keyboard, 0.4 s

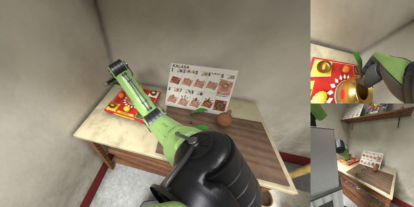R -199 454 616, 19 95 23, -56 -9 83, 0, tips 15 36 124, 16 55 126, 6 45 62, -11 43 56. Base. Head -50 45. Camera 1410, 0 71 71, 100 0 0

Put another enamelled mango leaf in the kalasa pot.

> f9 s1
